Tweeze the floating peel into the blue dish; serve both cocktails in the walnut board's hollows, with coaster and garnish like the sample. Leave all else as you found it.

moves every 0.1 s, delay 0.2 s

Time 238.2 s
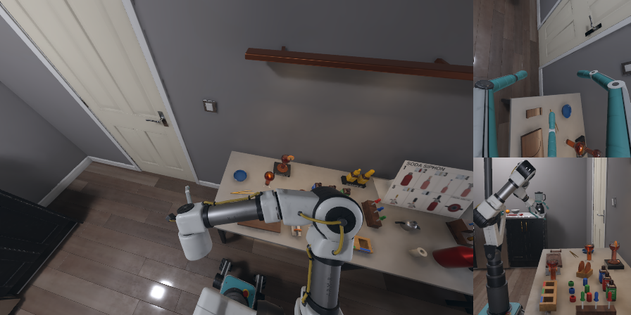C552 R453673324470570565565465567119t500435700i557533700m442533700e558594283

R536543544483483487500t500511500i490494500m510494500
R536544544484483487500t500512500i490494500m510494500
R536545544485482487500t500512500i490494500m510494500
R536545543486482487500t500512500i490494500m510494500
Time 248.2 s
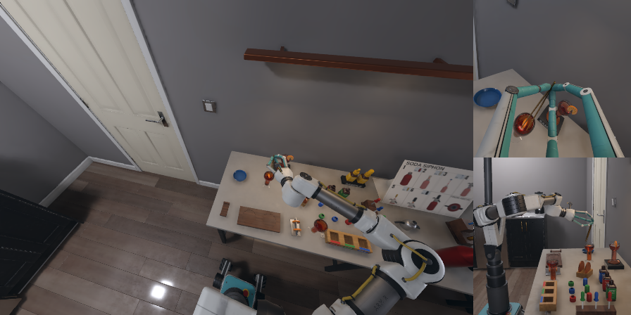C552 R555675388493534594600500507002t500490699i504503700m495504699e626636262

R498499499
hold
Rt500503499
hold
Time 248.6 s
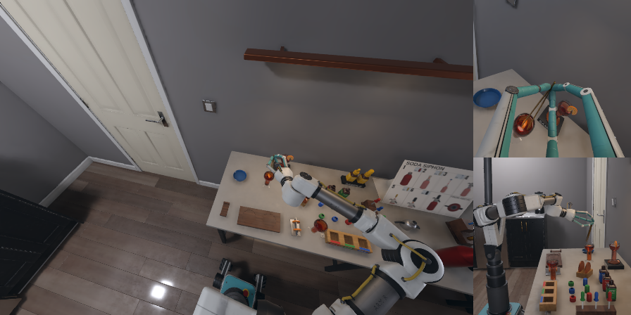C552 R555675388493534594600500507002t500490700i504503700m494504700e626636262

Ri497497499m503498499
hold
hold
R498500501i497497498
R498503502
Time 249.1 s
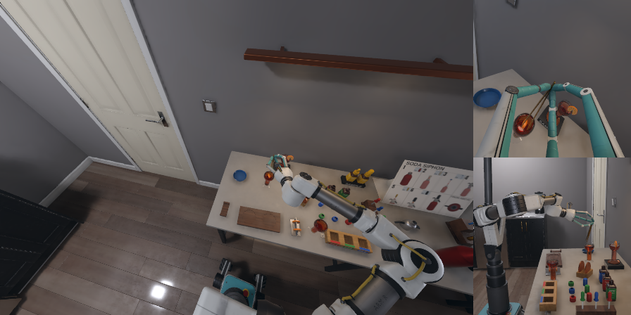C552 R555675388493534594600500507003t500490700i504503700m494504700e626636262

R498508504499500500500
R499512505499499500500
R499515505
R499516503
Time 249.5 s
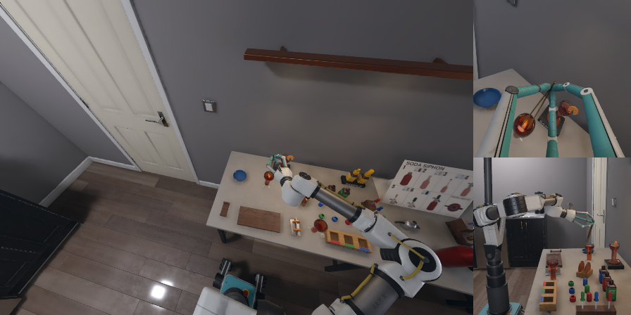C552 R555676389493534594600500507002t500490700i504503700m494504700e626637263

R499516502
R498514501
R498509503
R498506504
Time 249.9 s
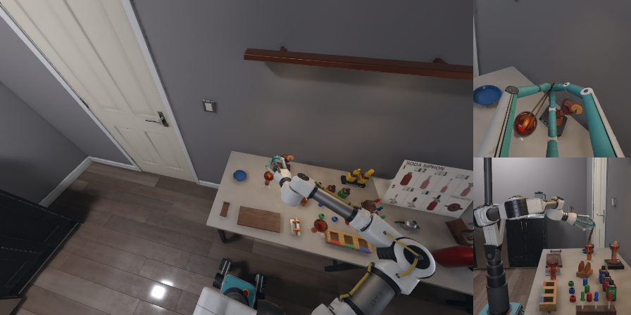C552 R555682390493535593600500508003t500490700i504503700m494504700e626640264

R498503506e497499504
R498501507e497498504
R498499506
R498499504
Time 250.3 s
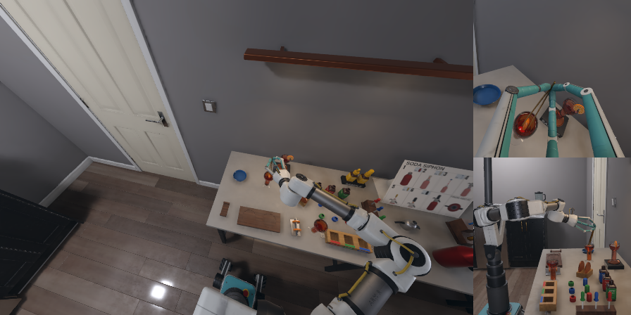C552 R555684392493535593600500508003t500490700i504503700m494504700e625641265

hold
hold
hold
Rt500505498i495496498m505497498
Rt500512496i486491494m513492494
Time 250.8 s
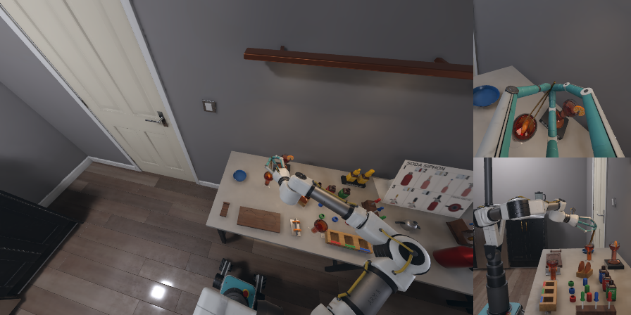C552 R554684393493535593600500508003t500490700i504503700m494504700e624640266

Rt500519492i477486488m522487488
Rt500522490i473483484m526484485
Rm526484486
Ri474483485
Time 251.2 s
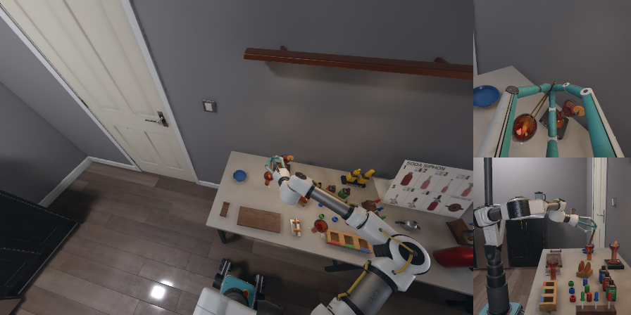C552 R555684393493535593600500508000t500491699i503503699m495504699e624640266

Rt500520492
hold
R499498500
R499496500
R499492500
R498486499
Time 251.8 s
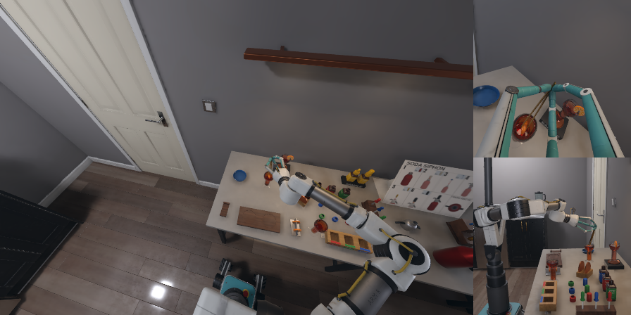C552 R555684393493535593600500508000t500492698i503503699m495503699e624640266

R497479499
R495472500500501500500
R487472503499503500500
R474477507499506500500
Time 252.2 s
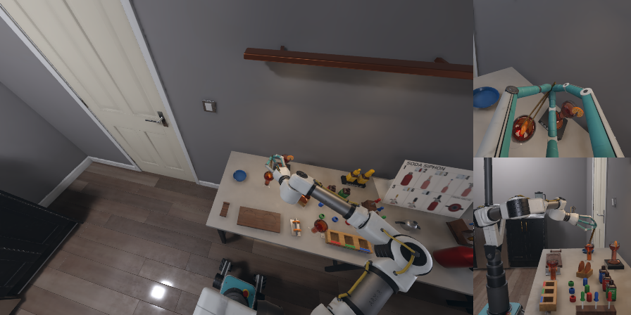C552 R555682393493535593600500508000t500492698i503503699m495503699e624638265

R460488512498509500500e465486538
R446503517498512499500
R439517520498514499500
R435527521499516499500
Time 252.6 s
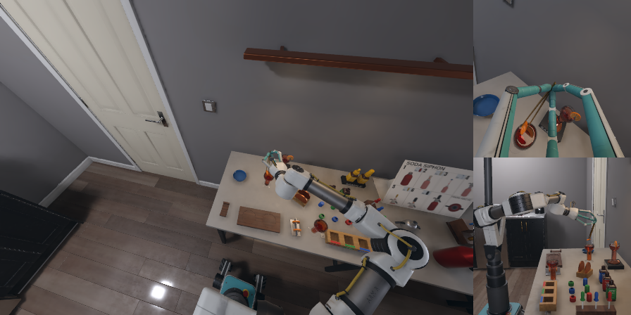C552 R549674395497536593600501503000t500492698i503503699m495503699e618634271

R436534520500516500500
R438538518501516500500e420522552
R443542516502516500500e420526544
R448545515503515499500e421528536
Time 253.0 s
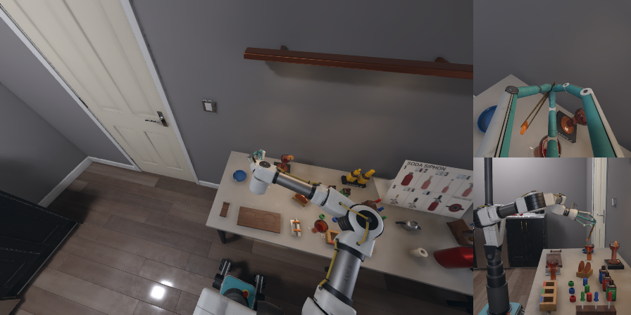C552 R531681401512538592599500487000t500492698i503503699m495503699e597635290

R458543512503513499500e429520526
R469535508502510499500e443514517
R481523504502507499500e461510510
R491512501e480507505
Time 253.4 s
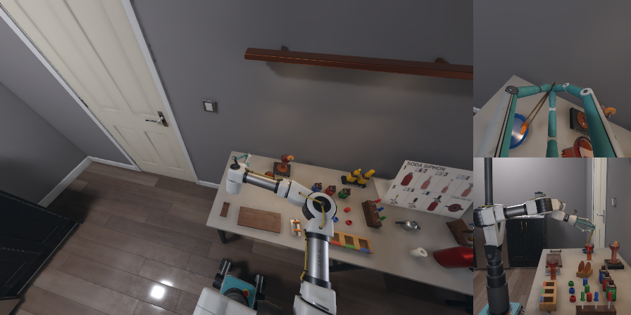C552 R518693406526537589596500472000t500492698i503503699m495503699e573643303

R496505500e492504502
hold
hold
hold
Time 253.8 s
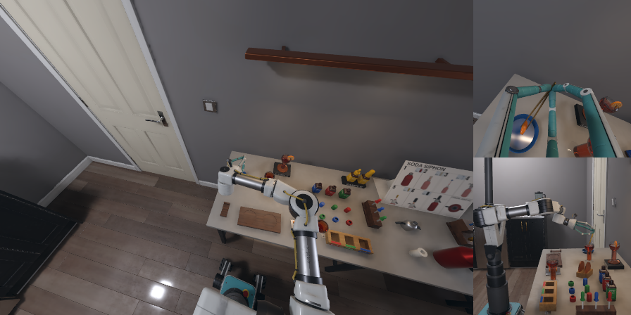C552 R513701408533535588594500465000t500492698i503503699m495503699e564645305

hold
hold
R499502499
R499505499500499500500
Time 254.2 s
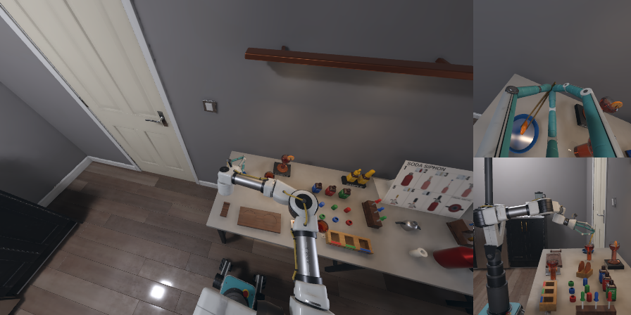C552 R512701408533535588594500465000t500492698i503503699m495503699e563645305

R499511499
R499515498e497504501
R499517498e494501501
R498516498e492499501
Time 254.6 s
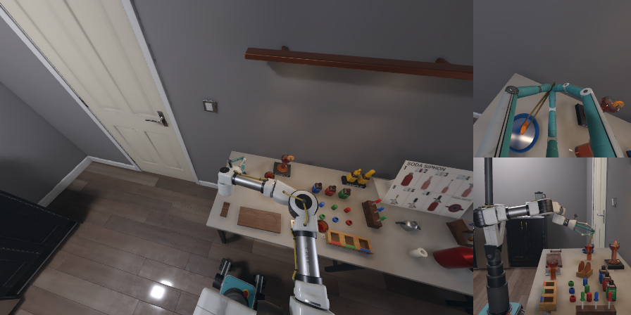C552 R512703408533535588594500465000t500492698i503503699m495503699e563645305

R499512499e494501501
R499508499e498501500
Re499501500
R499501499
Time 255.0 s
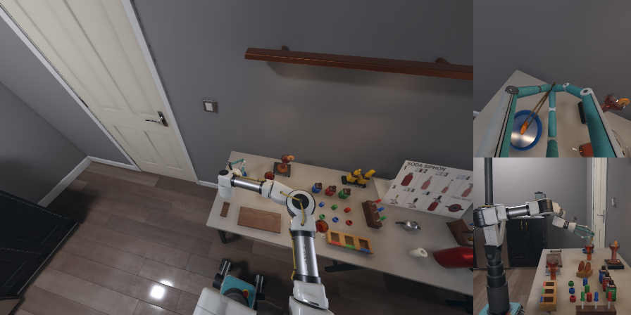C552 R512708408532535588594500466000t500492698i503503699m495503699e561646306

hold
hold
Rt500518493i477485488m522486489
Rt500513495i483489491m517490492
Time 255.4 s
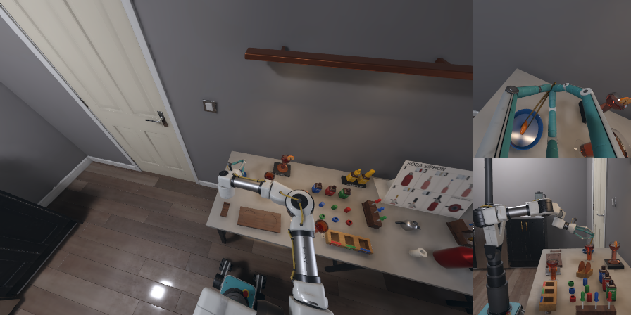C552 R512710408532535588594500466000t500492698i503503699m495503699e561646306

Rt500510497i487491494m513492494
Rt500507498i490493496m510494496
Rt500506499i492494497m508495497
Rt500505499i493495497m506496498
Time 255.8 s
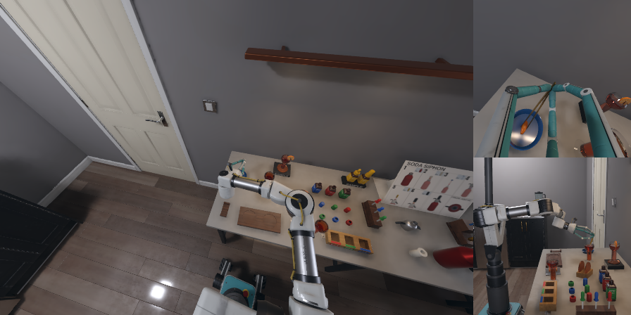C552 R512709408532535588594500466000t500492698i503503699m495504699e561646306

Rt500505499i494496498m505496498
Rt500504499i495496498m504497498
R498498498i496496498
R498498497i496497498
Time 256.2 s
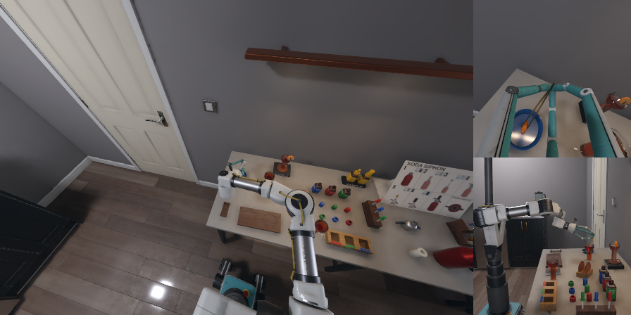C552 R512709408532535588594500466001t500490700i503503700m494504700e561646306

R497496494t500504499m503498499
R496494493t500503499i497497498
R495490493
R493486494
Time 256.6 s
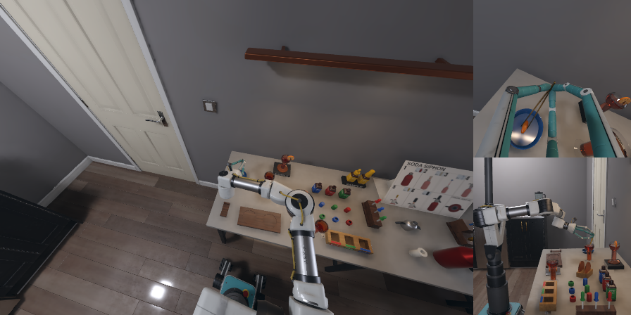C552 R512709407532535588594500466002t500490700i504503700m494504699e561645306

R490482497
R487480501
R486481503
R488485503m503498499
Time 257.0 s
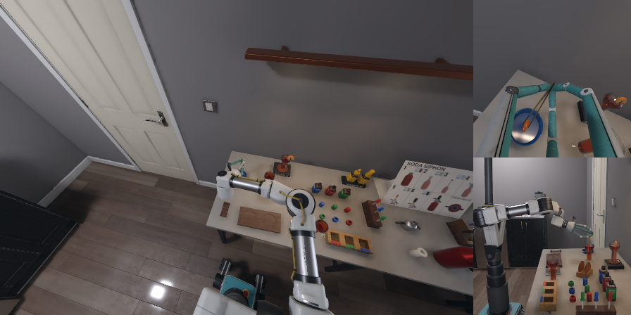C552 R510706405532535588594500466002t500490700i504503700m494504700e560643306

R492491502
hold
hold
Ri497497499
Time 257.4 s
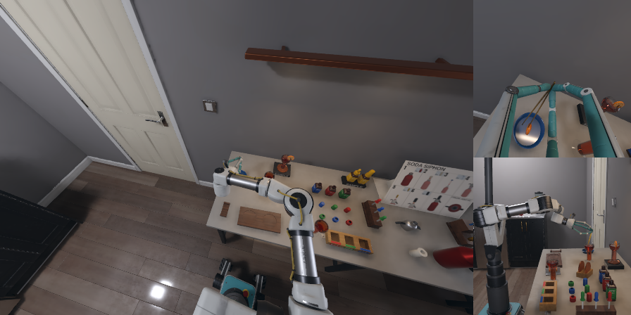C552 R507701406532535588594500465002t500490700i504503700m494504700e558641306

hold
hold
R498498495497498497500t500509497i490493496m509494496
R497498491492496494500t500517493i480487490m519488490
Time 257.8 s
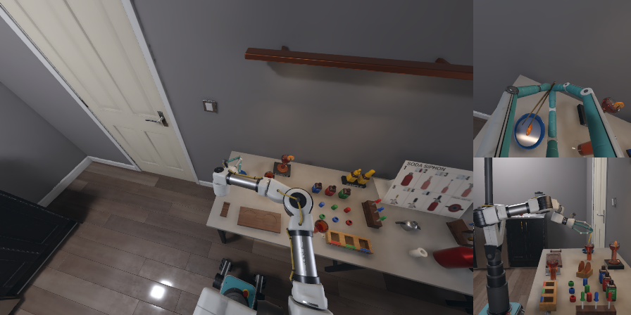C552 R507701407532535588594500465002t500490700i504503700m494504700e557641306

R495499483483492488500t500525489i471482483m529482484
R493501477476488482500i470482482m530483483
R492505472470483479500
R492509470467480477500
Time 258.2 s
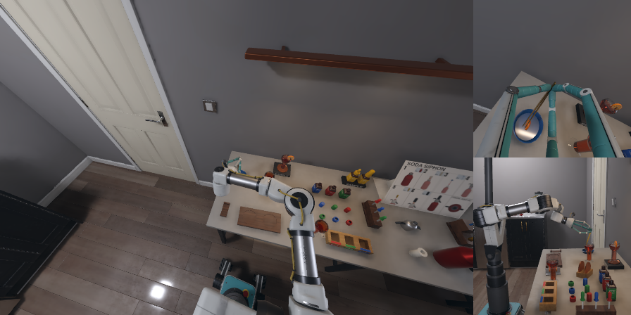C552 R506701405532538587595495468000t500492699i503503700m495503699e558639305

R492512469466477477500
R491514469466474478500
R491515470466472480500
R491517472466470482500
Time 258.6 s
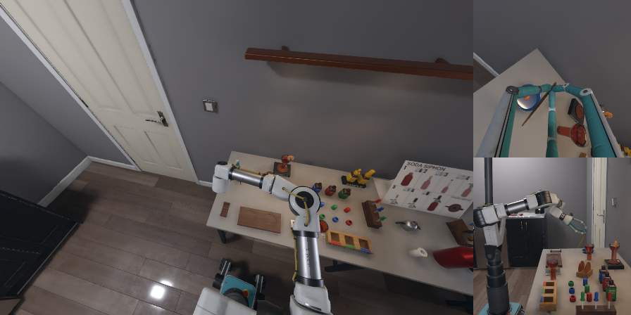C552 R503705395527560575593463496000t500493698i502503699m495503699e560633304

R492519473467468484500
R492520474468466486500
R492521474469464489500
R492523475470463491500
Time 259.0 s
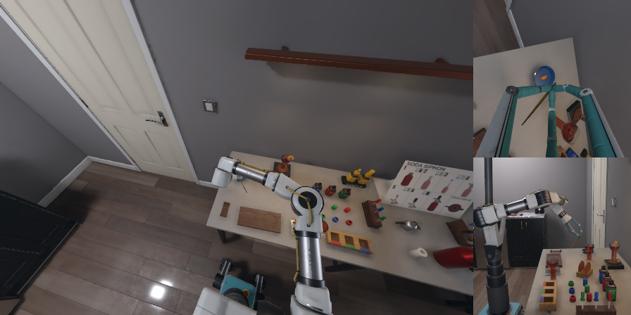C552 R501711386522578559580451534000t500493698i502503699m495503699e562633304

R493525477471462493500
R494527480472461495500
R495529482473460498500
R495532485474461501500
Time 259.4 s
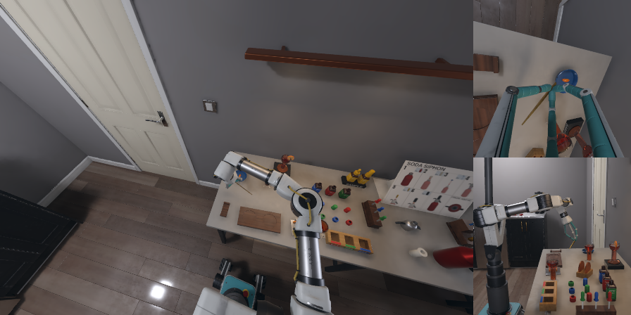C552 R498720375513593534549464580000t500493698i502503699m495503699e564639305

R496534489478465502500
R497535493483471503500
R498532496489481502500
R499528497494489502500
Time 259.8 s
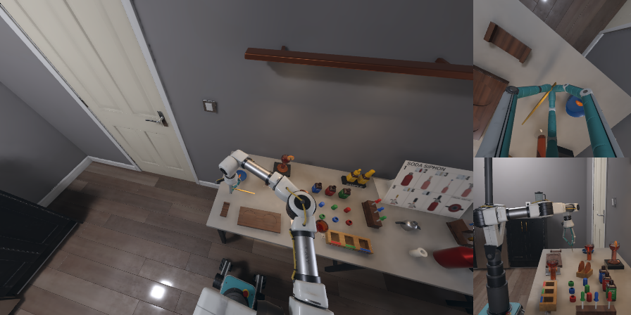C552 R496729369505599512514487598000t500493698i502503699m495503699e562650306

R499520499
R500513499
hold
hold
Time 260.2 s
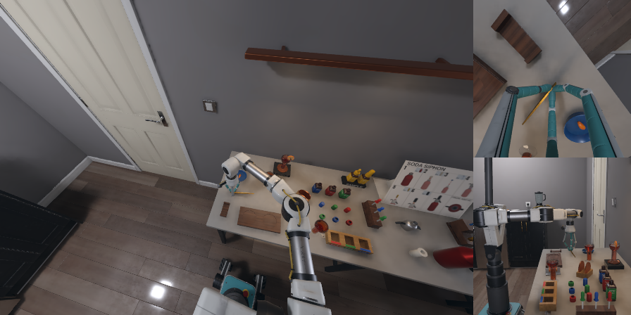C552 R495740367501600500493500600000t500493698i502503699m495503699e560658307

hold
hold
Rt500512496i485490493m515491493
Rt500501500i500500501m500500501
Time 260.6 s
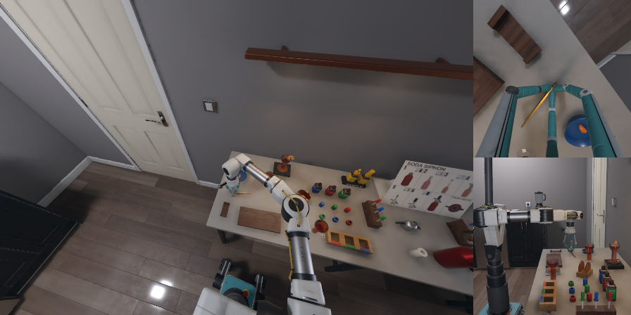C552 R495742367501600500492500600000t500493698i502503699m495503699e560659307

Rt500499500i501500500m499500500
Rt500499500i501500500m499500500
Rt500499499i502500499m499500499
Rt500498499i502501499m498501499
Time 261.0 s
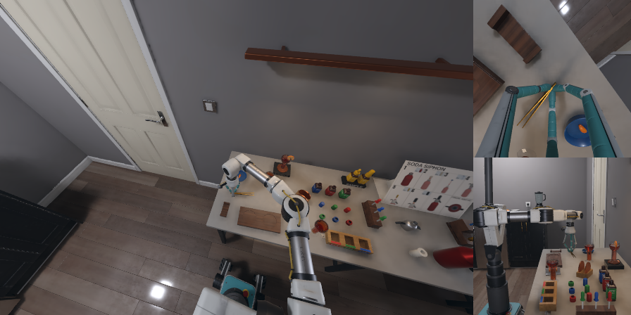C552 R495742367501600500492500600003t500491699i503504700m493504700e560659307

Rt500491500i512506500m493504500
Rt500489501i514506500m492504500
Rt500493501i509504500
Rt500500501i503500500
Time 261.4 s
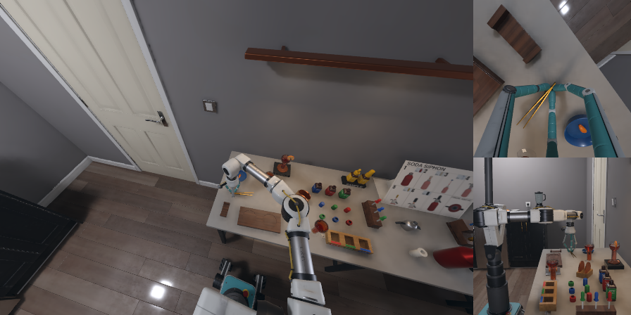C552 R495742367501600500492500600007t500488698i505505699m492505699e560659307

Ri499499500m499501500
Rt500502500
hold
hold
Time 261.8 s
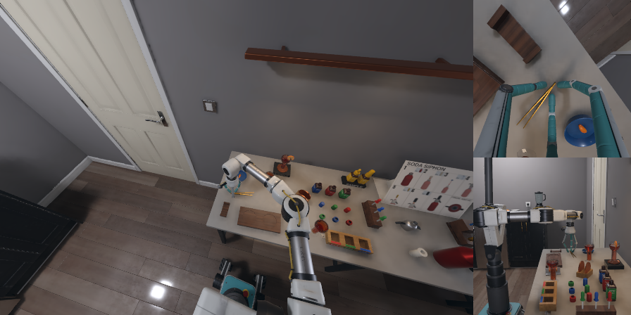C552 R495742367501600500492500600025t500480700i516510699m484509699e560659307

R499494499
R501487499501500499500
R507477497504502499500
R517469494508504498500
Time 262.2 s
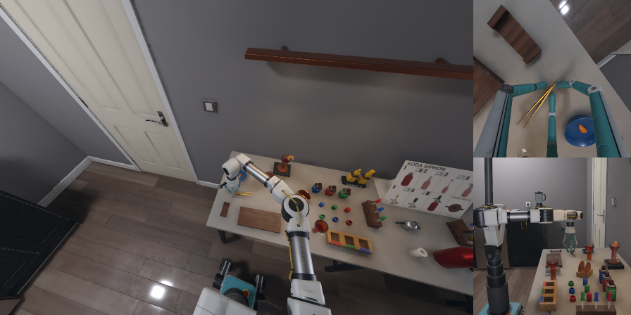C552 R495742367501600500492500600024t500482699i516509699m484509699e560659307

R532466489514508498500
R546467485518511498500
R557472482520513499500
R563476481520513501500
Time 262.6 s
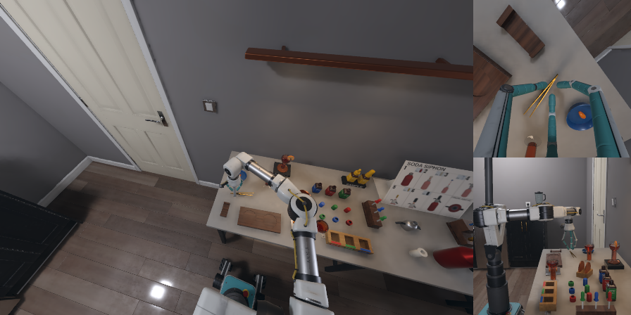C552 R500734366503600507496493600024t500482699i516509699m484509699e568652305

R566480481519513502500
R567483481517513504500
R567485481515513506500
R567486482513512507500
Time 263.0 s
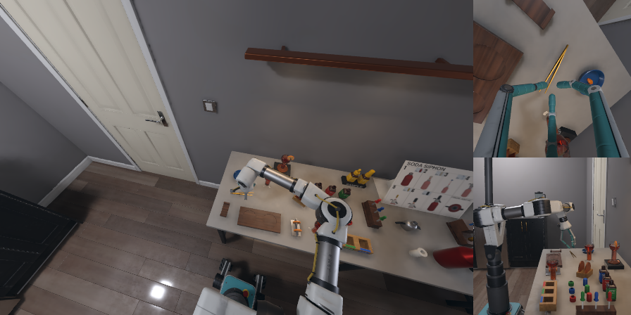C552 R519726362505596529510471595024t500482699i516509699m484509699e591643296

R568487483511512509500
R568487484509512510500
R569488484506511512500
R569489484504511513500
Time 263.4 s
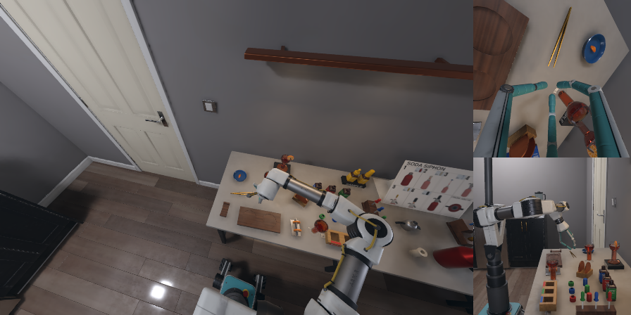C552 R538721358504591542523458588024t500482699i516509699m484509699e613641280

R570490485502510514500e547514427
R570490485500510516500
R571490487498510517500
R571491487496510518500
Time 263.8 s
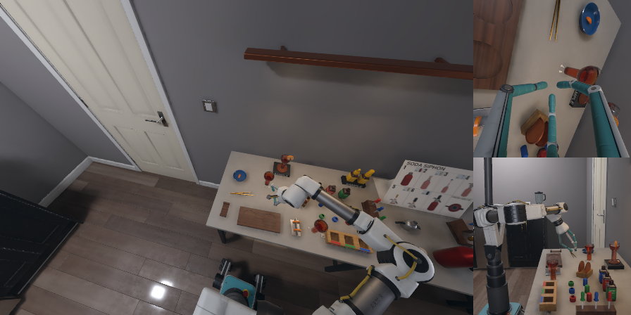C552 R562717354496587548542457580024t500482699i516509699m484509699e630645258

R572493488494509519500
R572495489491508520500
R570499491489508520500
R565502493488507519500
